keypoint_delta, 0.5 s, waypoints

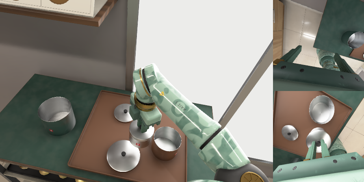R 52 531 348, 0 100 0, 45 0 -90, 16. L -568 406 447, 0 100 0, 99 0 -11, 110. Base. Camera 712, 4 72 69, 100 -6 0

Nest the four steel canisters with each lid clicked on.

R592492509508500485494499514 L500500500 B500500500
